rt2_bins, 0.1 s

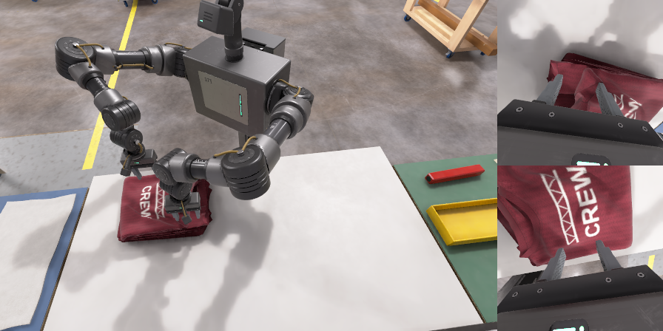R 471 -134 176, 0 -1 -100, 65 -76 1, 58. L 504 84 122, 3 -4 -100, 67 -74 5, 64. Base. Camera 718 523 956, -50 -36 -79, -56 83 -3

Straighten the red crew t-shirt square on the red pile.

0 139 127 129 129 129 128 121 128 128 128 128 128 128 107 128 128 128
